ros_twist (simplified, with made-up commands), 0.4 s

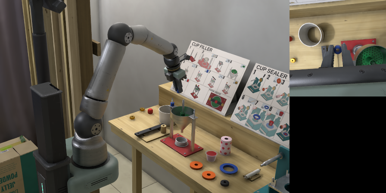R 607 96 251, 30 0 -95, 1 -100 0, 16. Camera -679 -1346 1075, 55 73 -41, 80 -60 0

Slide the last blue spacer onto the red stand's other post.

twist: {linear: {x: -0.074, y: -0.215, z: 0.057}, angular: {x: 0.00, y: 0.00, z: 0.00}}
gripper: {position: 0.000}
